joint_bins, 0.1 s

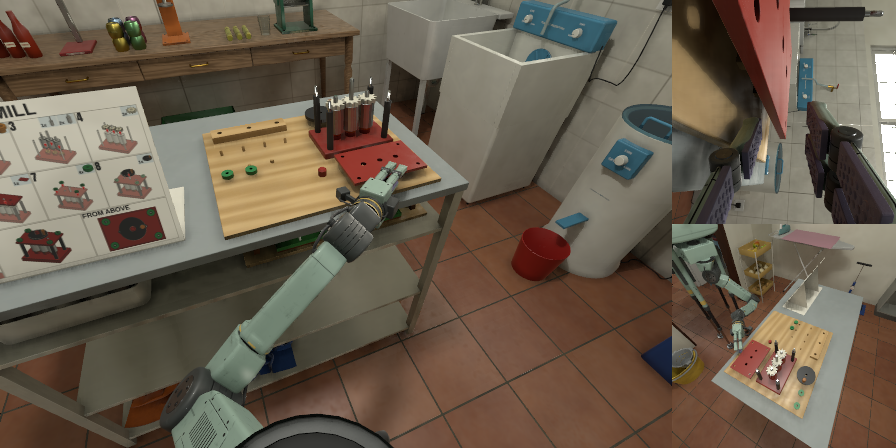R joints -48 45 81 121 164 39 -121, 810 -249 48, 79 -61 -11, 8 -6 99, 34. Torso joints 582. Base. Head -10 45. Camera 236 -14 494, 70 -12 -70, -17 -99 0

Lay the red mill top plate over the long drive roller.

132 126 123 124 125 127 134 72 128 128 128 128 128 128
